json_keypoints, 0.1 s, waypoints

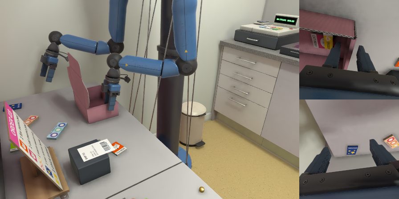R 478 -380 131, 42 0 -91, 0 100 0, 94. L 316 26 67, 21 -3 -98, 13 99 0, 40. Base. Camera 769 899 608, -56 -69 -46, -78 63 0
{"right": {"points": [427.1, -380.4, 239.8, 478.0, -436.8, 130.8, 477.7, -322.8, 131.2]}, "left": {"points": [291.0, 29.4, 184.3, 320.4, 55.7, 67.2, 312.5, -3.5, 67.1]}, "base": [0.0, 0.0, 0.000]}

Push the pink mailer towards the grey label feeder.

{"right": {"points": [427.2, -380.0, 239.9, 478.7, -436.3, 131.1, 477.5, -322.3, 131.3]}, "left": {"points": [291.7, 30.3, 185.7, 317.8, 40.1, 68.2, 314.1, 12.7, 68.4]}, "base": [0.3, -0.1, 0.000]}
